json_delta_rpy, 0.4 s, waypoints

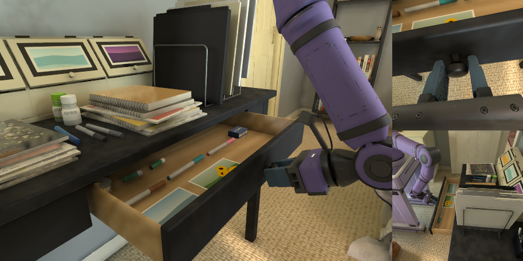R 599 -265 30, 90 0 -43, 0 -100 0, 32. Camera 448 196 299, 58 -73 -35, -79 -62 -2

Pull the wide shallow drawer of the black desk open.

{"arm": {"position": {"x": -41.8, "y": 1.2, "z": 1.0}, "rotation": {"roll": -0.1, "pitch": 0.4, "yaw": 0.3}, "grip": 0.00}}
